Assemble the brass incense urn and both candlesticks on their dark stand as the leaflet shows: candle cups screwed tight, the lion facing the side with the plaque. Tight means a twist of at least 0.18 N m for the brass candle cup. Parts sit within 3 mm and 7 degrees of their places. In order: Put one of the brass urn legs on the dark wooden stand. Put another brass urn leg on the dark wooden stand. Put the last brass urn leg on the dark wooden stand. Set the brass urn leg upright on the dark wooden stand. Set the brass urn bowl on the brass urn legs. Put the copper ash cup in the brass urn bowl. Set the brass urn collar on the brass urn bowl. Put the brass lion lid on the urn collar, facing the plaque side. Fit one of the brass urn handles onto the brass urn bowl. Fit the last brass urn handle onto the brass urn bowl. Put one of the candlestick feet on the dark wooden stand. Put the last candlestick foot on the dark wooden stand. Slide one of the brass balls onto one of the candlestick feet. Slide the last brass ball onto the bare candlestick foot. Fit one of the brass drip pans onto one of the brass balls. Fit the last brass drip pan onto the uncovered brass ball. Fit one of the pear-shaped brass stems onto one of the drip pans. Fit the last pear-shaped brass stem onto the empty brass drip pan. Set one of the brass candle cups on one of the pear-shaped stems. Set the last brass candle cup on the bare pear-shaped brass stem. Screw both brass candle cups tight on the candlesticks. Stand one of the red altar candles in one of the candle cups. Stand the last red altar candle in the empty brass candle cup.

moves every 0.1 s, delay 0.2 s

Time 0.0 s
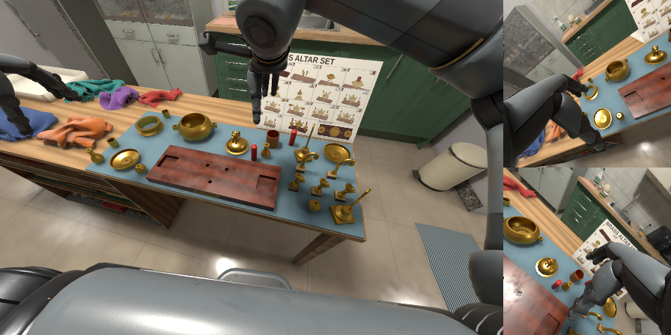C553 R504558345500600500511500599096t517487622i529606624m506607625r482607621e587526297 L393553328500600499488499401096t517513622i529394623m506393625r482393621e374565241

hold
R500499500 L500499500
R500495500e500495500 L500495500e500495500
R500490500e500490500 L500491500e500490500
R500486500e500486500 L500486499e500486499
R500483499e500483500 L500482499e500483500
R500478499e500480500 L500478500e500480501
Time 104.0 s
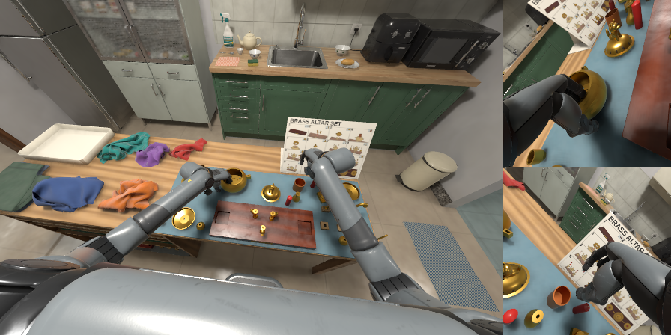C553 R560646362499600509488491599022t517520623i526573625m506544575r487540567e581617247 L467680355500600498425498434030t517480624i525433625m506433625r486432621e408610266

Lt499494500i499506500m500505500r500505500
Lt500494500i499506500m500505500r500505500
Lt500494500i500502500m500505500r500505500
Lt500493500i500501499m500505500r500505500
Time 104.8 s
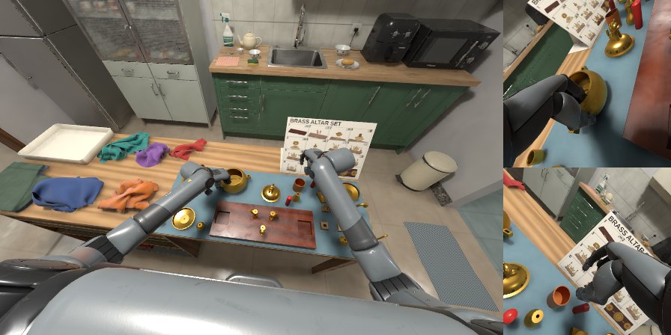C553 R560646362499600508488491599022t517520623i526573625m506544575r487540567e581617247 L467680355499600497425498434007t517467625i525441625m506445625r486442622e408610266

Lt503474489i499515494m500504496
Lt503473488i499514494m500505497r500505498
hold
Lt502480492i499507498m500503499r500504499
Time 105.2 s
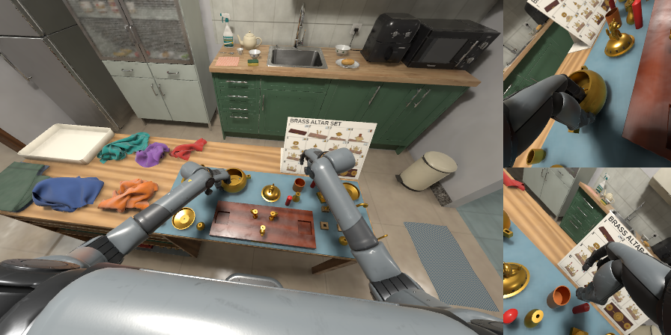C553 R560646362499600508488491599022t517520623i526573625m506544575r487540567e581617247 L466680355499600497426497433000t517464623i524446623m506448623r486443621e409610266

L500497500t502482493i500506499
L500494500
L500489500t502479492i499509497r500505498
L501484500t503476491i499512496m500504498
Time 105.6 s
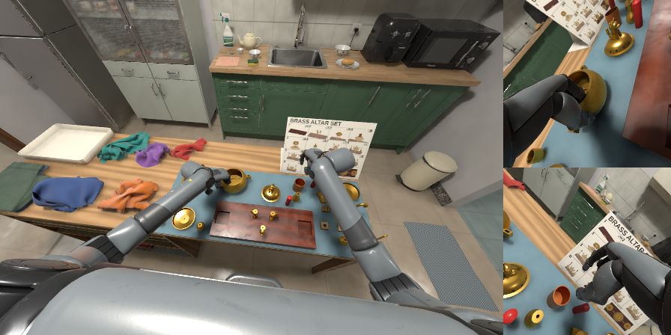C553 R560646361499600508488492599022t517520623i526573625m506544575r487540567e581617247 L466680355498600496426496433002t517464623i524444624m506448623r486442621e409610265

L501482500t503473489i499513495m500504498
L501482500
L501487500
hold
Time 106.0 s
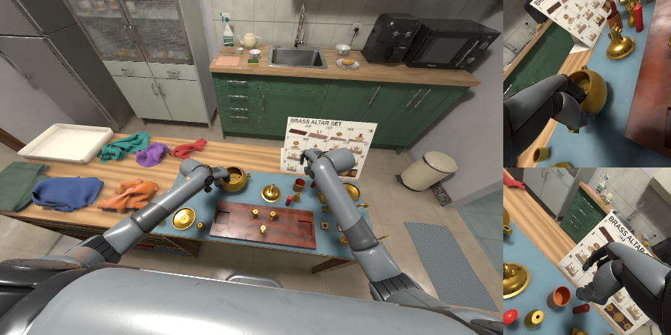C553 R560646361499600508488492599022t517520623i526573625m506544575r487540567e581617247 L466674355498600496426496433001t516464623i524446624m506448623r487443621e407609265

hold
L500496500502500498500
hold
L502492497503501498500
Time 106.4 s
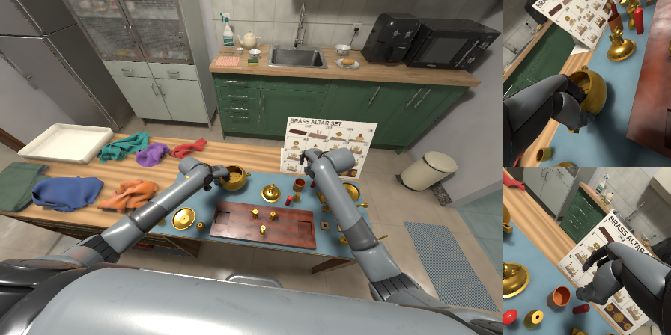C553 R560646361499600508488492599022t517520623i526573625m506544575r487540567e581617247 L466673355499600496426496433001t516464624i524446624m506448623r487443621e407608265

L504486494503502498500
L508477489502503498500
L512468482502505498500
L516463475502507498500
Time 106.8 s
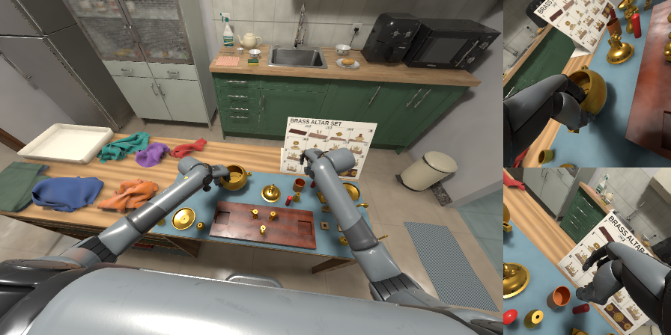C553 R560646361499600508488492599022t517520623i526573625m506544575r487540567e581617247 L469667352499600497423497436001t516464624i524446624m506448623r487443621e405608264

L519463469501507498500
L522467465501507498500
L525473462501508498500e497501487
L527480459501508498500
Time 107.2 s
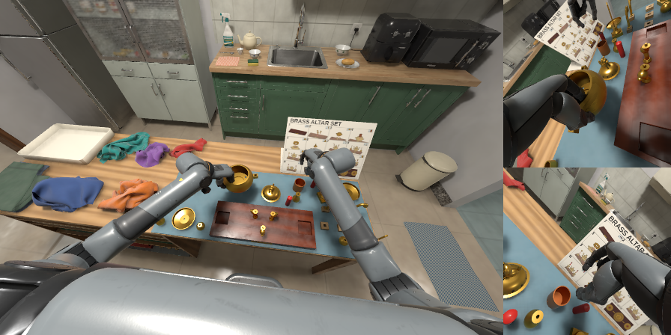C553 R560646361499600508488492599022t517520623i526573625m506544575r487540567e581617247 L477653338500600498417498444001t516464624i524446624m506448623r487443621e400606260

L528487457501508498500
L528492456500507498500
L528495457500507498500t504473488i499510496m500505497
L527498459501507498500
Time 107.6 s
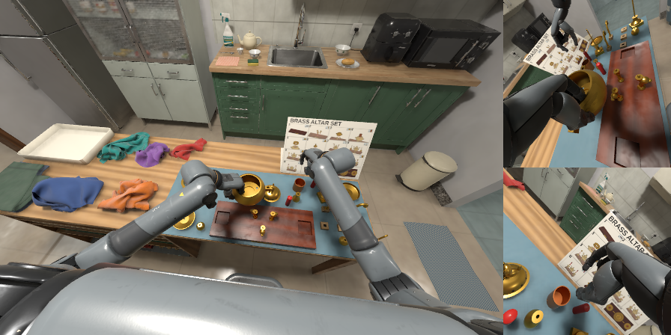C553 R560646362499600508488492599022t517520623i526573625m506544575r487540567e581617247 L489649320500600497411498454001t516464624i524446624m506448623r487443621e401607254

L524502464501506498500
L518503472501505498500
L511503483501503498500
L506501491
